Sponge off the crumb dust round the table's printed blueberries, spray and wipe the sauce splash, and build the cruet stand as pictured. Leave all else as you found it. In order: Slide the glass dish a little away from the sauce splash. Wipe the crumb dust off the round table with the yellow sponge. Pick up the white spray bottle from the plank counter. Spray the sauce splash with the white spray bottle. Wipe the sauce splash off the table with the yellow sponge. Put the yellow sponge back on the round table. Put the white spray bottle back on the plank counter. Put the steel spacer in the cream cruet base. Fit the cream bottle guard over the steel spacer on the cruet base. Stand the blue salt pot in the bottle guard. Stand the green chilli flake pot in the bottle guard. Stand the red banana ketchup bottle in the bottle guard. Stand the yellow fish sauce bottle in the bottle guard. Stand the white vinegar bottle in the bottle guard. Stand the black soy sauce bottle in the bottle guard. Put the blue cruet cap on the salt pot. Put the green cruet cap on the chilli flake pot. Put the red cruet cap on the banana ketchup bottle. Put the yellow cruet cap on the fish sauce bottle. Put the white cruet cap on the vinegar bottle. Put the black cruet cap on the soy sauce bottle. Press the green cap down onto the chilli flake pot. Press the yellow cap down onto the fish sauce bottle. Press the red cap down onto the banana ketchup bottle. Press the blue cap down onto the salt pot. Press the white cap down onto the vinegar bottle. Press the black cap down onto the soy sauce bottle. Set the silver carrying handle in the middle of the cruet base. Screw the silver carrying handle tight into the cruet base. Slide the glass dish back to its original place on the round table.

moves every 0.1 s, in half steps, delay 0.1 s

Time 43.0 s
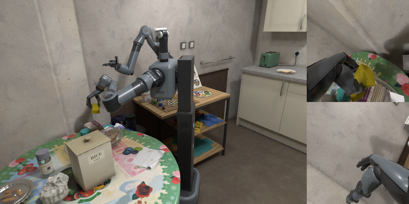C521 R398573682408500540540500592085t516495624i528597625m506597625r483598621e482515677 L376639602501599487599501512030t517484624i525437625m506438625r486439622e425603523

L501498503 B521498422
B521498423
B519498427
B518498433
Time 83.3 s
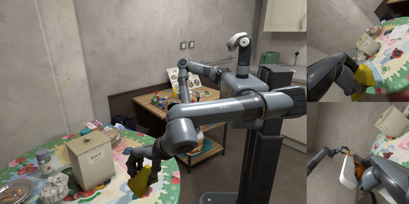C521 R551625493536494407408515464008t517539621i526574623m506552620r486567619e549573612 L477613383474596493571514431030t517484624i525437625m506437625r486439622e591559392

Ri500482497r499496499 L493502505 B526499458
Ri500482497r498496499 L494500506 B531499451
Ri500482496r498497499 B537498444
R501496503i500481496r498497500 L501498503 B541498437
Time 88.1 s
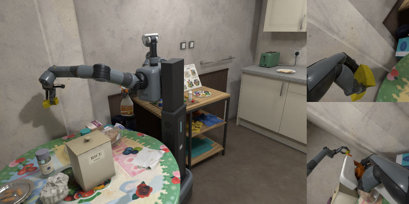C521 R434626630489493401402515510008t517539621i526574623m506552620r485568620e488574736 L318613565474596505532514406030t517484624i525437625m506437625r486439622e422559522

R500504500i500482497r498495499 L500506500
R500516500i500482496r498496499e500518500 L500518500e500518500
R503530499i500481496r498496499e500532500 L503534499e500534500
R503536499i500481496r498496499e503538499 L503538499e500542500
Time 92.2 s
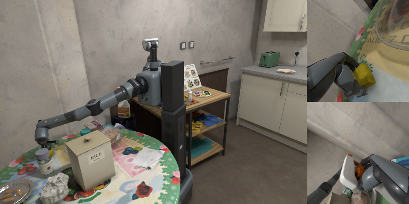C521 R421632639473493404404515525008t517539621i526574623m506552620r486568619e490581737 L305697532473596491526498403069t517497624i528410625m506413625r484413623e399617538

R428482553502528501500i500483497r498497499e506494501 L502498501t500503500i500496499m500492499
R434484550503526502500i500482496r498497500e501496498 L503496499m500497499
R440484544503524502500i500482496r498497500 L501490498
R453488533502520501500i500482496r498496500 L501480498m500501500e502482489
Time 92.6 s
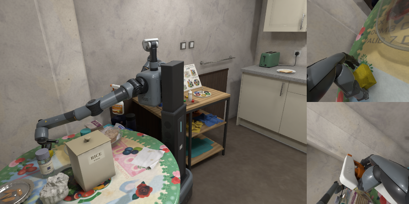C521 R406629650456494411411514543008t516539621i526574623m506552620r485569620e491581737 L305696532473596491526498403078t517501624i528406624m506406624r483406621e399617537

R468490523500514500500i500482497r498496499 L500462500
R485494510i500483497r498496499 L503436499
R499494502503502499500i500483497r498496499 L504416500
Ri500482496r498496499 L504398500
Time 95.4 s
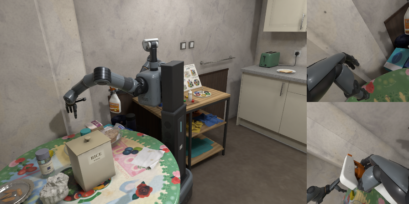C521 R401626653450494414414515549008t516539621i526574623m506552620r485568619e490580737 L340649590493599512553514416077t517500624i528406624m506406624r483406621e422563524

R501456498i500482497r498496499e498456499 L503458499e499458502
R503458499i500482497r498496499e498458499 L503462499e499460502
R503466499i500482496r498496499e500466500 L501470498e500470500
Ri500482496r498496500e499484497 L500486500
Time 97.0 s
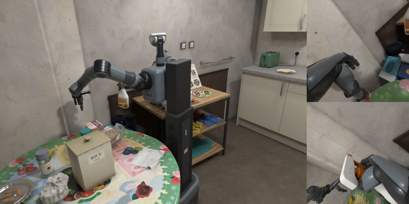C521 R426619660435494424424515564008t516539621i526574623m506552620r485569620e529571725 L354641610495599513536514408077t517500624i528406624m506406624r483406621e422555529

Ri500482497r498496499 L501500498 B445504427
R501496498i500483497r498496499 B445504426
Ri500482497r498496499 B447504428
Ri500482496r498496499 B450503434
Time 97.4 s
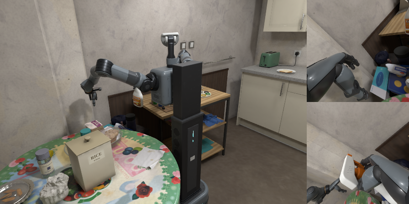C521 R457618661419494442441515580008t517539621i526574623m506552620r486568619e572571702 L376641629498599514514514402077t517500624i528406624m506406624r483406621e424555535

Ri500482496r498497500 B455503441
Ri500482496r498497500 B462502450
R496498500i500482497r498497500 L497502498 B470502461
R496498500i500482497r498496499 B481501475
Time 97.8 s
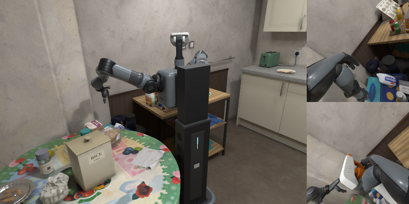C521 R480618657410494456456515588008t517539621i526574623m506552620r485568620e599571680 L394641638500599514498514401077t517500624i528406624m506406624r483406621e426555538

Ri500482497r498496499 B491501488
R495498501500498500500i500482496r498496499 L495502501 B495501503
Ri500482496r498496499 B491500517
Ri500482496r498497499 B483500534
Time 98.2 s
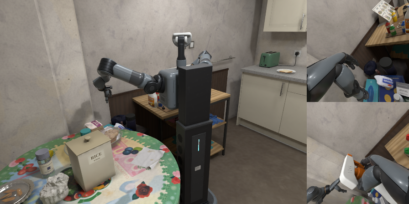C521 R480619655411493455454516588008t517539621i526574623m506552620r486568619e600571676 L394642635501599514499514401077t517500624i528406624m506406624r483406621e428555535

R502494489i500482497r498497499 L503494488 B474499550
Ri500482497r498497500 B467499564
R502492489i500482497r498497500 L502496489 B464498573
R500496496t504521492i500482496r498497500 L500500496 B462497578
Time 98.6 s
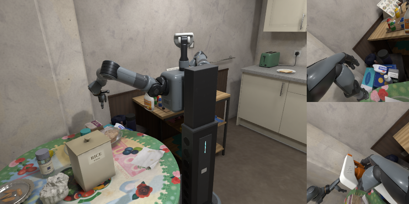C521 R471618627421493439438515577008t517539621i526575623m506552620r485568619e587572672 L391641591498599514517514403077t517500624i528406624m506406624r483406621e440555505

R500498500i500482496r498496499 B462497577
Ri500482496r498496499 B465497570
Ri500482497r498496499 B470498558
Ri500482497r498496499 B476498545
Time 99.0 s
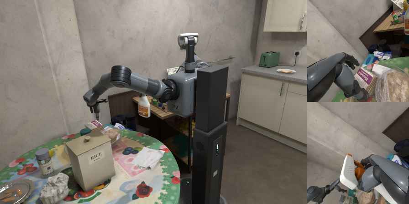C521 R467618601433493426426515565008t517539621i526574623m506552620r486568619e571572665 L395641552495599514534515407077t517500624i528406624m506406624r483406621e462555472

R500498507i500482497r498497500 L500500507 B484499529
Ri500482497r498497500 B493499513
R499498509i500482496r498497500 L499502509
Ri500481496r498496499
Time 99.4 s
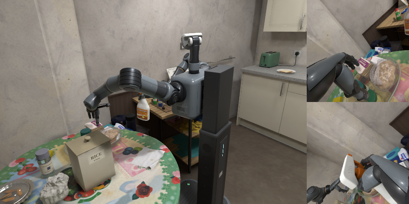C521 R467618593438493422422515561008t517539621i526575623m506552620r485568620e568572663 L397641540495599514539515409077t517500624i528406624m506407624r483406621e469555463

Ri500481496r498496499
R502496497503500499500i500482497r498496499 L502496497
R503496495i500482497r498496499
Ri500482497r498496499
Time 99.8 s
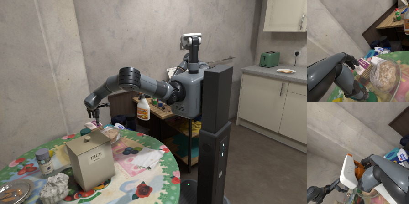C521 R468618594437494422422515561008t517539621i526575623m506552620r486568619e568571663 L397641541495599513539514409077t517500624i528406624m506407624r483406621e468555464

Ri500482496r498497500
Ri500481496r498497500
Ri500481496r498497500
Ri500482497r498496499 B501500500
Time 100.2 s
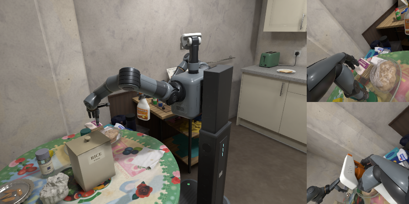C521 R467619594437494422422515561008t517539621i526574623m506552620r485568620e568571663 L397641541495599513539514409077t517500624i528406624m506406624r483406621e468555464

Ri500482497r498496499 B508500500
Ri500482497r498496499 B521500500
Ri500482496r498496499 B532500501
Ri500481496r498496499 B531500502
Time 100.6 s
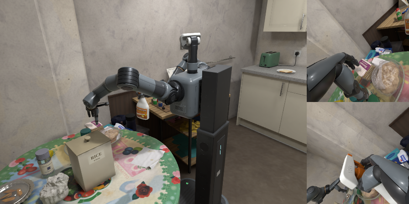C521 R461618600437494423423515562008t517539621i526574623m506552620r486568619e563571668 L390641548495599513539514409077t517500624i528406624m506406624r483406621e462555469

Ri500481496r498497499 B519500503
Ri500482497r498497500
Ri500482497r498496500
Ri500482497r498496500
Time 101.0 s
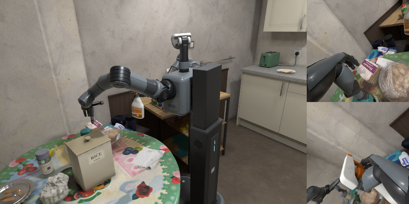C521 R458619602438494422422515561008t517539621i526575623m506552620r485569620e559571672 L388642549495599513539514409077t517500624i528406624m506407624r483406621e460554472

Ri500482496r498496499
Ri500481496r498496499
Ri500481496r498496499
Ri500482497r498496499
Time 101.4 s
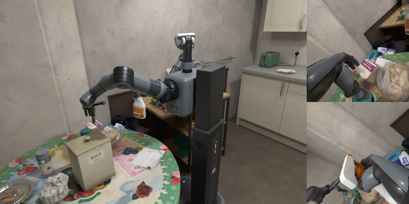C521 R457619603437494422423516561008t517539621i526574623m506552620r486568619e559571671 L387642550495599513539514409077t517500624i528406624m506407624r483406621e459555472

Ri500482497r498496499
Ri500482497r498496499
R503496499i500482496r498497500
R484498521498508499500i500481496r498497500
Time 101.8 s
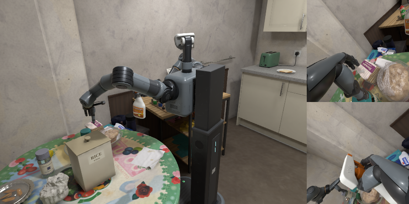C521 R459618602437494422422515561008t517539621i526575623m506552620r486568619e559571671 L388641549495599513539514409077t517500624i528406624m506407624r483406621e459555472

R464496546494520499500i500481496r498497500
R455494566491528499500i500482497r498496499
R451494578488534500500i500482497r498496499e490508501
R450496587487536499500i500482497r498496499e487508499
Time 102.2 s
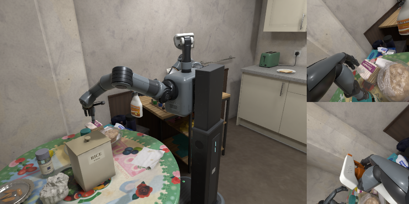C521 R447618618422488439438522575008t517539621i526575624m506552620r486568619e558574672 L388641549495599513539514409077t517500624i528406624m506407624r483406621e459555472

R450500594489538498500t503521492i500482496r498496499e487508499
R457504598491538499500i500481496r498497499e488514497
R465504597491538499500i500481496r498497499e486510496
R470504600492540498500t505521492i500482497r498496500e486508496
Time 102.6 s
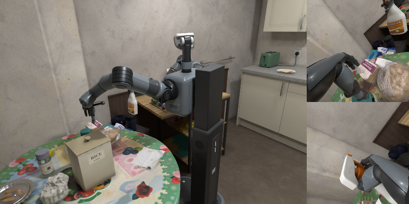C521 R439619637410484460457528586007t516539621i526574623m506552620r485569619e555577671 L388642549495599513539514409077t517500624i528406624m506407624r483406621e459555472

R474504601495540497500i500482497r498496500e486506496
R480506602495540497500i500482497r498496500e486510496
R485506602497540498500i500482496r498495499e489510498
R493506604497540498500i500481496r498495499e488508497
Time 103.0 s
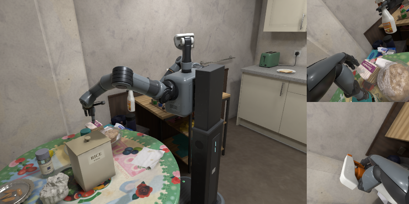C521 R434621660402484488484532593008t516539621i526575624m506552620r485569620e552579671 L388641549495599513539514409077t517500624i528406624m506407624r483406621e459555472

R498506603498540496500i500481496r498495499e484508495
R503502603499540497500i500482497r498496499e484506495
R508504602502540497500i500482497r498496499
R514500600502540497500i500482497r498496499
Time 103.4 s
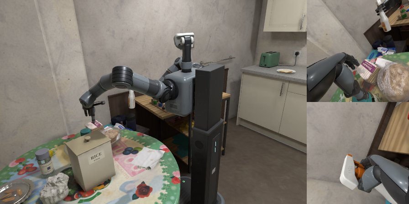C521 R434623684402486517511533594008t516539621i526575623m506552620r485569619e549581670 L388641549495599513539514409077t517500624i528406624m506407624r483406621e459554472

R519498599502540497500i500482496r498496500
R525496593503540495500i500481496r498496500
R530494591503540495500i500481496r498496500
R534490589503538495500i500482497r498495499
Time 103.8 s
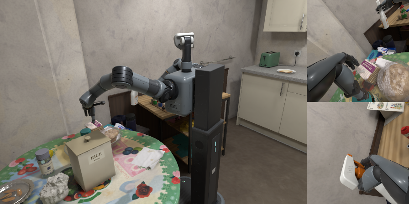C521 R440624708413488547542531585007t516539621i526574623m506552620r485569620e547584669 L388641549495599513539514409077t517500624i528406624m506407624r483406621e459554472

R537490584503538495500i500482497r498495499
R540488579503540495500i500482497r498495499e487502495
R545488574503540495500i500482496r498496499e482506492
R549484567502540497500i500481496r498496499e487506495
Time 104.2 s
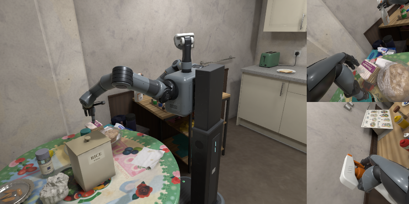C521 R450623726430489570566528570007t516539621i526574623m506552620r485569619e544586668 L388641549495599513539514409077t517500624i528406624m506407624r483406621e459555472

R552482562500540496500i500481496r498496499
R551480555500538496500i500482497r498496499
R553476552501538498500i500482497r498496500
R548494541501534498500i500482497r498497500
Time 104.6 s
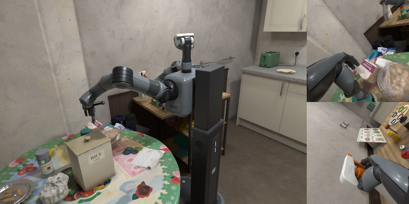C521 R460620738449490586582526552008t516539621i526575623m506552620r485569619e542588667 L388641549495599513539514409077t517500624i528406624m506407624r483406621e459555472

R538520531501526498500i500481496r498496500
R522542515500514500500i500481496r498495499
R509548505500506500500i500481496r498495499
R501534498i500482497r498495499
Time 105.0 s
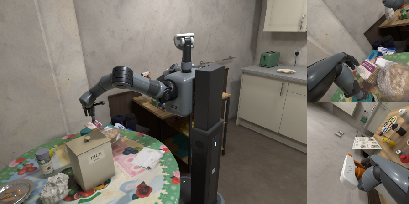C521 R466628743460490591588526541007t516539621i526574623m506552620r485569619e538596665 L388641550495599513539514409077t517500624i528406624m506407624r483406621e459555472

Ri500482497r498496499
Ri500482497r498496499
R502494497i500481496r498496499
Ri500481496r498496500
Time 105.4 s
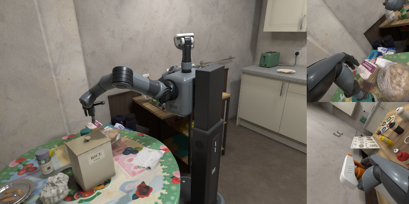C521 R466630742461490591588526541008t516539621i526575623m506552620r485568619e537597664 L388641549495599513539514409077t517500624i528406624m506407624r483406621e459555472

R501496498498500499500i500481496r498497500
R501498498497500498500i500482497r498496500
R501506498494504499500i500482497r498496499
R501514498494506499500i500482497r498495499
R499516497i500481496r498495499
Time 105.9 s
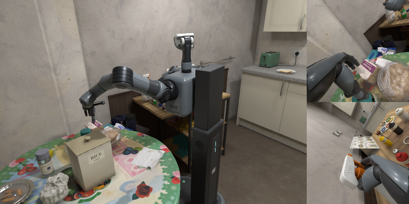C521 R466633743463493592589526538008t516539621i526575624m506552620r485569619e536599663 L388641549495599513539514409077t517500624i528406624m506407624r483406621e459555472

R501510498497502498500i500481496r498496499
R501506498i500481496r498496499
R501506498i500482497r498496499
Ri500482497r498496500
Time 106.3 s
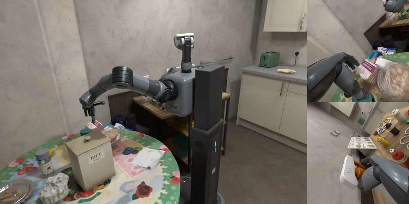C521 R466635743464494593589526537007t516539621i526574623m506552620r485568619e535601662 L388641549495599513539514409077t517500624i528406624m506407624r483406621e459555472

Ri500482497r498496500
Ri500481496r498496500
Ri500481496r498496499
Ri500481496r498495499
Ri500482497r498495499
R502494497i500482497r498496499
Ri500482497r498496499
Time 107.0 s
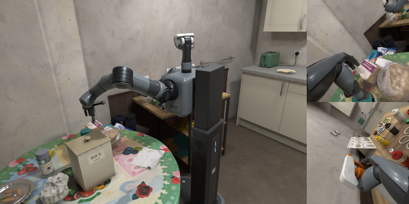C521 R466636743463494593589526537008t517539621i526575623m506552620r485569620e535601662 L388641549495599513539514409077t517500624i528406624m506407624r483406621e459555472

R501492498i500481496r498496499
Ri500481496r498496499
Ri500481496r498496499
R502498497500500500500t504519493i500483497r499497500
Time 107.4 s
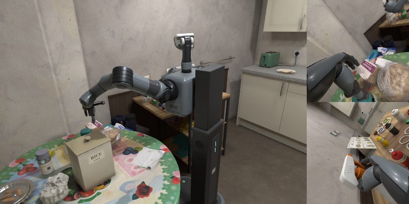C521 R466636743463494593589526537007t516539621i526574623m506552620r485568619e535600662 L388641549495599513539514409077t517500624i528406624m506407624r483406621e459555472

Rt502509497i501492499r499499500
R503498499t500499500i500500501r500501500
Ri500501500m500501500
R504498500t501500500i500499500m500502500r500502500
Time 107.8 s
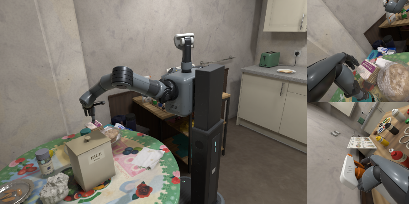C521 R466636743463493593589526537013t515535622i526579624m506552620r485569619e535601662 L388641549495599513539514409077t517500624i528406624m506407624r483406621e459555472

R504500500501498494500t501501499i500497499m500503500r500503500
R506500501504494486500t502500500i500498500m500505501r500504500
R508500502505492480500t502488501i500505501m500518503r499510501
R510500503506492473500t502479501i501511501m500525503r499515501
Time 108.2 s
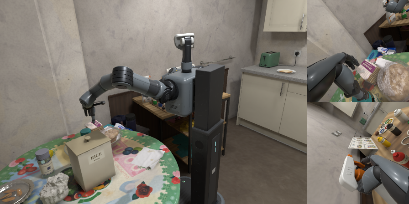C521 R467636743460494592590520540024t516530623i527584624m506556621r485573619e537600663 L388641549495599513539514409077t517500624i528406624m506407624r483406621e459555472

R510500503507492472500t502472500i501515501m500527503r498518501
R510500503507490472500t501474499i502519498m500520502r498518501
R507500504506490473500t500481500i502516497m500521501r499516500e511482509
R507500504506492478500t499489500i501511496m500517500r499514500
